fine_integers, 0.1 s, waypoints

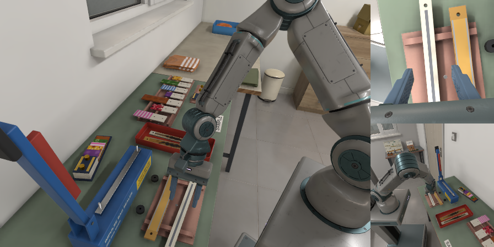R 382 208 76, -11 31 -94, 94 35 0, 56. Base. Camera 179 515 609, 47 -65 -59, -78 -62 7
38170,20804,7551,-16248,-23403,-2837,5583,0,0,0

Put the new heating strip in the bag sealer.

37811,21087,5741,-16159,-23379,-2912,5583,-2,0,-3
